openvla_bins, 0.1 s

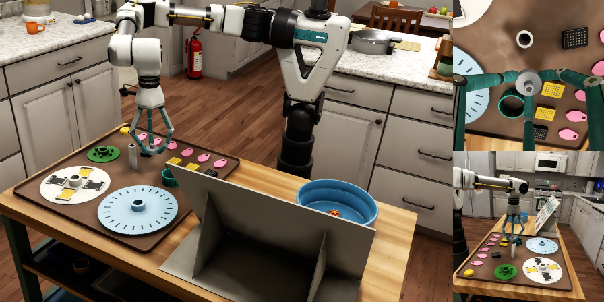R -222 -6 1280, -5 87 50, 72 -31 62, 32, tips 0 -22 197, 19 12 198, -19 12 198. Base. Camera 728, 5 -86 -50

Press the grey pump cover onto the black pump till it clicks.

144 131 122 128 128 128 44 128 128 128 128 128 128 128 128 128 128 128 128
